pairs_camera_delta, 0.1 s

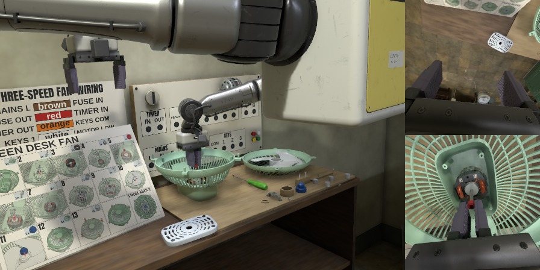R -28 89 1124, 6 98 20, -86 15 -48, 11. L -229 -109 741, 6 98 20, 78 -17 60, 94. Base. Camera 431, -6 -98 -20

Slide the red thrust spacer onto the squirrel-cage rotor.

R: position x=+0 y=+3 z=+1 grip=-3 | L: position x=+0 y=+0 z=+0
